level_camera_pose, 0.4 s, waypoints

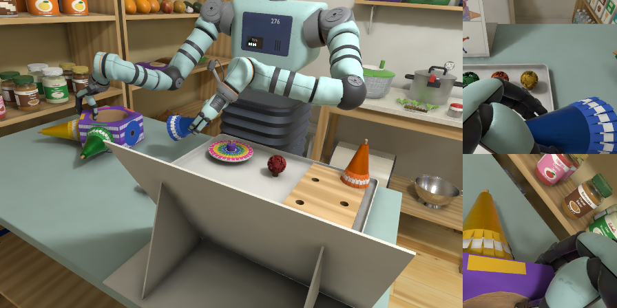R -458 393 995, 0 100 0, -92 0 38, 36, tips 12 14 104, 18 62 106, 3 64 105. L -85 337 844, -57 72 39, 22 -33 92, 36, tips 11 -15 105, 17 -64 105, 3 -63 105. Base. Camera 470, 3 45 89, 100 -6 0
R385598499500600500408500538036t500500500i500500500m500500500 L479584461443572539522467592036t500500500i500500500m500500500 B500500500

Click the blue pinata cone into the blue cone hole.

R385598499500600500408500538021t503507499i500497499m500497500 L464596469426550545531466589021t502493499i500505499m500502500
